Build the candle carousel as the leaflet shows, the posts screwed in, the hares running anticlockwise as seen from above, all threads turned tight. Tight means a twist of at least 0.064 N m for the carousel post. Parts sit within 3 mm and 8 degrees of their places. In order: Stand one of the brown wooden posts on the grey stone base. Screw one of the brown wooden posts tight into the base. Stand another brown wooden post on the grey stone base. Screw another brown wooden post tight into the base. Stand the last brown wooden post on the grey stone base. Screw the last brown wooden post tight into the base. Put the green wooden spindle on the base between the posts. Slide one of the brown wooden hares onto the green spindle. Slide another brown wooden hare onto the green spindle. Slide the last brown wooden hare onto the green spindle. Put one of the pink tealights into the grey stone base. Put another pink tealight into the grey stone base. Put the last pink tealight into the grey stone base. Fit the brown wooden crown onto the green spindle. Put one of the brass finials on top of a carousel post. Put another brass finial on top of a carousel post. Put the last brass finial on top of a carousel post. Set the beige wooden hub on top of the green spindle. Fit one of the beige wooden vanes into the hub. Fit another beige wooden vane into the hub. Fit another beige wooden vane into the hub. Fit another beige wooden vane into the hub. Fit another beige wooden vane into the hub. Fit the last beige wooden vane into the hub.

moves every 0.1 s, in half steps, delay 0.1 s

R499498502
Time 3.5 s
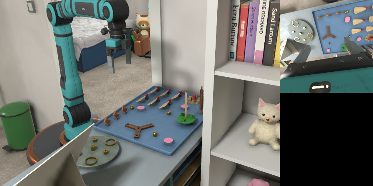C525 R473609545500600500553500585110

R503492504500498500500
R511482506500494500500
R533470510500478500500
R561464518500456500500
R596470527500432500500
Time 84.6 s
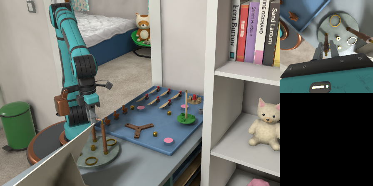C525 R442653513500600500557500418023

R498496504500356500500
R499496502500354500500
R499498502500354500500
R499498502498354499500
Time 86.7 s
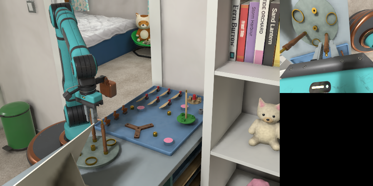C525 R442653513500600500425500566023

hold
hold
R499498502500522500500
R499498502500564500500
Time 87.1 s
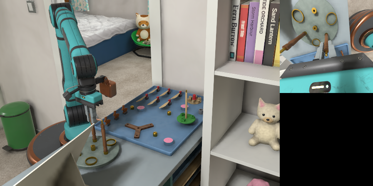C525 R442653513500600500425500566014

R499498502500608500500
R501498503500634500500
R501498503500642500500
R501498503500644500500
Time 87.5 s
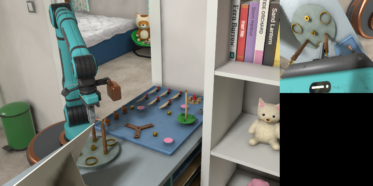C525 R442653513500600500465500594014

R499498502500644500500
R499498502500646500500
R499498502500646500500
R499498502500646500500
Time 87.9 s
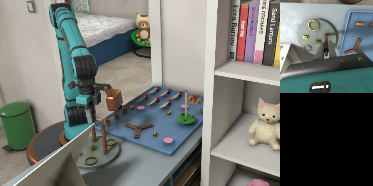C525 R442653513500600500545500589014

R499498502500644500500
R499498502500644500500
R501498503500644500500
R501498503500646500500
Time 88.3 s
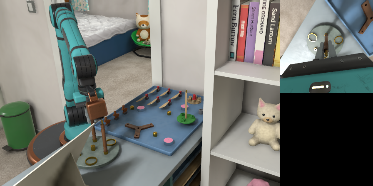C525 R442653513500600500597500526014

R499498502500646500500
R499498502500646500500
R499498502500646500500
R499498502500646500500
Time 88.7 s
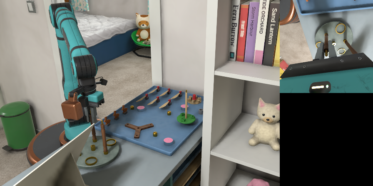C525 R442653513500600500584500445014

R499498502500644500500
R499498502500644500500
R499498502500644500500
R499498502500646500500
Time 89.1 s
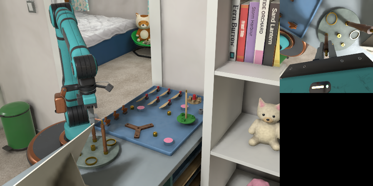C525 R442653513500600500516500401014

R499498502500646500500
R501498503500646500500
R501498503500626500500
R499498502500582500500
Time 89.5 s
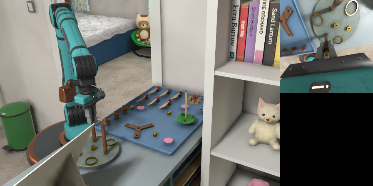C525 R442653513500600500446500416015

hold
hold
hold
hold
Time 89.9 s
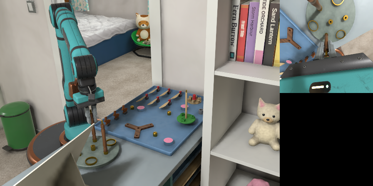C525 R442653513500600500415500448014

R499498502500502500510
R499498502500502500509
hold
hold
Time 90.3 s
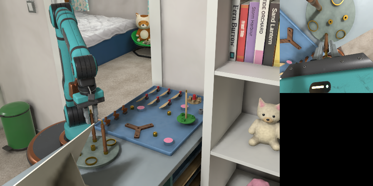C525 R442653513500600500414500449023

R500496504
R500490504
R500480504
R499462502
R499446502
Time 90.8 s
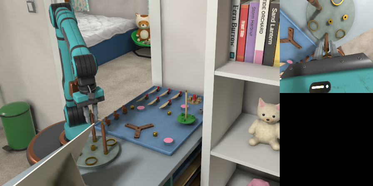C525 R442651514500600500414500449023

R503432504
R510424507498498499500
R532420521498492499500
R559420535500484500500
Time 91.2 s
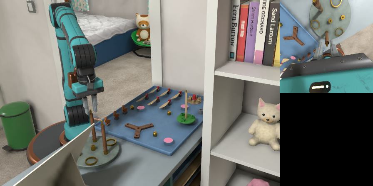C525 R443642514500600500414500449023

R591430554500474500500
R616442567500466500500
R633458578500460500500
R640468582500458500517
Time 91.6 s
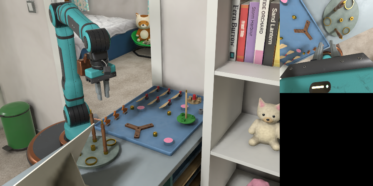C525 R458630522500600500423499436023

R644476583501458498500
R645482584501460498500
R647486585501460498500
R647490585501462498500
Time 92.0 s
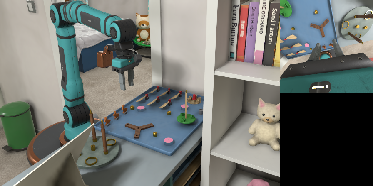C525 R482626536499600500440499420040

R647494585501462498500
R647494585501462498500
R647498585501462498500
R647500585501462498500
